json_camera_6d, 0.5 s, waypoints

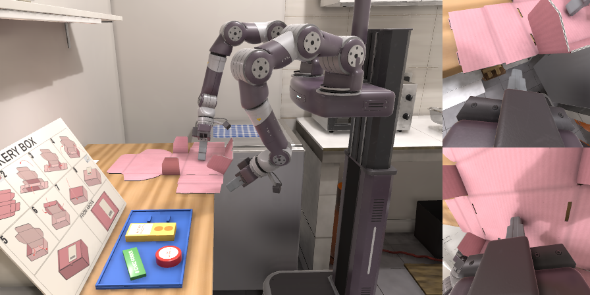R -75 38 1332, -9 99 -13, -1 13 99, 0. L 34 129 1147, -63 51 58, 52 -28 81, 0. Base. Camera 1378, -1 -95 -32
{"right": {"position": [-0.075, 0.038, 1.332], "rotation": [-0.996, -0.091, 0.003, -0.009, 0.130, 0.992], "gripper": 0.000}, "left": {"position": [0.034, 0.129, 1.147], "rotation": [-0.576, -0.812, 0.092, 0.521, -0.278, 0.807], "gripper": 0.000}, "base": [0.000, 0.000, 0.000]}

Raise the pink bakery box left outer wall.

{"right": {"position": [-0.073, 0.046, 1.333], "rotation": [-0.996, -0.091, 0.003, -0.008, 0.128, 0.992], "gripper": 0.000}, "left": {"position": [0.009, 0.131, 1.158], "rotation": [-0.576, -0.817, -0.010, 0.405, -0.296, 0.865], "gripper": 0.000}, "base": [0.000, 0.000, 0.000]}
